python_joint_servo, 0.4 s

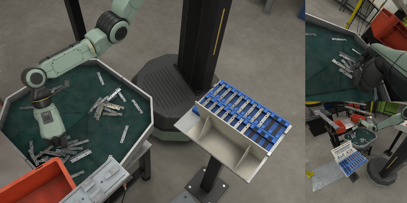R joints -16 42 51 36 -79 -70, 694 311 42, 0 3 -100, 11 99 3, 0, tips 22 42 129, 25 67 131, 8 53 77, -14 50 68. Torso joints 452. Base. Camera 620 923 1010, -26 -52 -81, -89 45 -1
arm.servo_j([-0.283, 0.735, 0.899, 0.630, -1.375, -1.217])
arm.gripper.move(0.000)
arm.move_thumb(0.022, 0.042, 0.129)
arm.move_index(0.025, 0.067, 0.131)
arm.move_middle(0.008, 0.053, 0.077)
arm.move_ring(-0.014, 0.050, 0.068)
torso.move(0.452)
base.move(0.000, 0.000, 0.000)

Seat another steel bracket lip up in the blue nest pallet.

arm.servo_j([-0.292, 0.689, 0.999, 0.623, -1.415, -1.178])
arm.move_thumb(0.023, 0.048, 0.126)
arm.move_index(0.026, 0.062, 0.128)
arm.move_ring(-0.014, 0.052, 0.067)
